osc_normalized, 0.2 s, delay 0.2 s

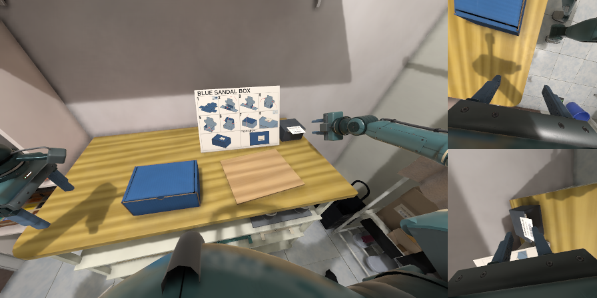R 605 -547 138, 82 -2 -57, -57 0 -82, 40. L 366 351 186, 0 0 -100, -100 2 0, 86. Base. Head -11 42. Camera 112 -16 527, 73 -14 -67, -19 -98 0

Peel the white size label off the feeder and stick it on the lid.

[0.003, 0.003, 0.001, 0.000, 0.000, 0.000, 0.28, 0.000, 0.000, 0.000, 0.000, 0.000, 0.000, -0.56, 0.000, 0.000, 0.000, 0.000, 0.000]
